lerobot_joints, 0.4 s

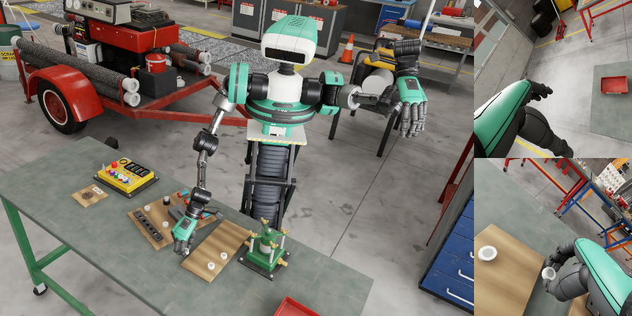R joints 24 23 -16 71 2 -61 43, 570 -344 46, 0 -1 -100, 86 -51 0, 19, tips 15 30 124, 24 64 125, 6 64 125, -10 41 58, -22 41 53. L joints 106 39 -51 71 61 -108 27, 538 288 643, 0 0 -100, -99 -12 0, 96, tips 15 12 123, 21 -106 124, 4 -106 125, -13 -107 122, -28 -104 102. Torso joints 443. Base. Camera 1498 -176 1103, -83 0 -55, -5 100 7
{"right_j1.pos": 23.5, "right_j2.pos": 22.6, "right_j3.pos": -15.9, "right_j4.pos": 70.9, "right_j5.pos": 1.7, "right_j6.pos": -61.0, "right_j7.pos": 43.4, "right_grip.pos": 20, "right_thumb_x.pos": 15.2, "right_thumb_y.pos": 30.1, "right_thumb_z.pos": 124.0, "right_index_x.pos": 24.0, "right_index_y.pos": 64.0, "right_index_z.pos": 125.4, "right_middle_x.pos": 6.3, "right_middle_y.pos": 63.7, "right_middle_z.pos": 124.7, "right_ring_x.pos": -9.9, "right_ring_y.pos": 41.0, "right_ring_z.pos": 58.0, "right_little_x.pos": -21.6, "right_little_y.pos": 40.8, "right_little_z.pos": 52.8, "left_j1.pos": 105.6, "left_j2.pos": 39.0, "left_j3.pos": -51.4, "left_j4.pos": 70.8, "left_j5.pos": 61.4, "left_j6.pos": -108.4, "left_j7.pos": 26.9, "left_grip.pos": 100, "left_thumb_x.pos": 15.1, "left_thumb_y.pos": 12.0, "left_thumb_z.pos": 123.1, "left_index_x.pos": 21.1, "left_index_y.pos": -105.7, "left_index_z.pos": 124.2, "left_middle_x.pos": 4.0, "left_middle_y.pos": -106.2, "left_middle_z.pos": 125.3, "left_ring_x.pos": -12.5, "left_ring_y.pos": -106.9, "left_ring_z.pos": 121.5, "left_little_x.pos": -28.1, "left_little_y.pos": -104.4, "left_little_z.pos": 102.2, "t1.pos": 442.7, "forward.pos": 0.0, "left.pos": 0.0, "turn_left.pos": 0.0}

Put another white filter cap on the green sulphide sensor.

{"right_j1.pos": 8.1, "right_j2.pos": 34.3, "right_j3.pos": -7.1, "right_j4.pos": 88.0, "right_j5.pos": 11.5, "right_j6.pos": -63.0, "right_j7.pos": 40.3, "right_grip.pos": 4, "right_thumb_x.pos": 16.1, "right_thumb_y.pos": 41.7, "right_thumb_z.pos": 121.0, "right_index_x.pos": 23.3, "right_index_y.pos": 57.8, "right_index_z.pos": 123.2, "right_middle_x.pos": 6.2, "right_middle_y.pos": 59.3, "right_middle_z.pos": 123.2, "right_ring_x.pos": -9.9, "right_ring_y.pos": 42.1, "right_ring_z.pos": 56.5, "right_little_x.pos": -21.7, "right_little_y.pos": 41.9, "right_little_z.pos": 51.2, "left_j1.pos": 105.5, "left_j2.pos": 39.0, "left_j3.pos": -51.4, "left_j4.pos": 70.8, "left_j5.pos": 61.4, "left_j6.pos": -108.4, "left_j7.pos": 26.9, "left_grip.pos": 100, "left_thumb_x.pos": 15.1, "left_thumb_y.pos": 12.0, "left_thumb_z.pos": 123.1, "left_index_x.pos": 21.1, "left_index_y.pos": -105.7, "left_index_z.pos": 124.2, "left_middle_x.pos": 4.0, "left_middle_y.pos": -106.2, "left_middle_z.pos": 125.3, "left_ring_x.pos": -12.5, "left_ring_y.pos": -106.9, "left_ring_z.pos": 121.5, "left_little_x.pos": -28.1, "left_little_y.pos": -104.4, "left_little_z.pos": 102.2, "t1.pos": 442.7, "forward.pos": 0.0, "left.pos": 0.0, "turn_left.pos": 0.0}
